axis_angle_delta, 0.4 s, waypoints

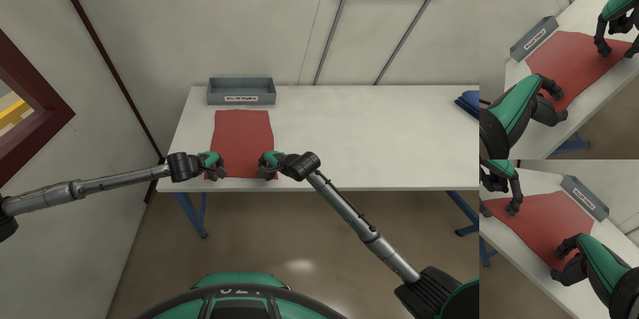R 478 -96 822, 6 12 -99, 96 25 9, 29, tips 14 25 124, 23 69 125, 6 69 125, -10 40 66, -22 39 59. L 477 83 822, 6 -13 -99, -96 26 -9, 29, tips 15 -25 124, 23 -69 126, 6 -69 125, -10 -40 66, -22 -39 60. Base. Head 0 46. Camera 114 0 1340, 64 0 -77, 0 -100 0

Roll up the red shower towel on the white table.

right position: -0.1 0.0 -0.5; gripper: 2.9; thumb: 0.0 0.0 0.0; index: 0.0 0.0 0.0; middle: 0.0 0.0 0.0; ring: 0.0 0.0 -0.1; little: 0.0 0.0 0.0
left position: -0.1 0.0 -0.4; gripper: 2.9; thumb: 0.0 0.0 0.0; index: 0.0 0.0 0.0; middle: 0.0 0.0 0.0; ring: 0.0 0.0 -0.1; little: 0.1 0.0 0.0
